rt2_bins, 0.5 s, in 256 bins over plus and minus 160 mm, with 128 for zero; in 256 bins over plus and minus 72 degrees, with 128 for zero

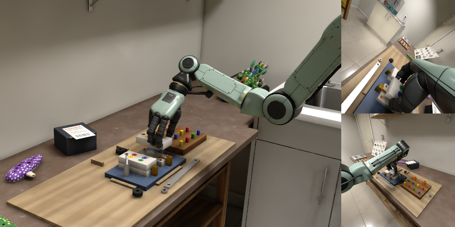R 568 276 910, 11 11 -99, -31 95 7, 52, tips 19 19 149, 31 90 150, 8 91 149, -14 51 67. Base. Camera -459 1140 1477, 71 -62 -33, -64 -76 5

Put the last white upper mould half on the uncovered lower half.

0 127 131 110 128 128 131 172 128 128 128 128 128 128 128 128 128 128 128 128 128 128 128
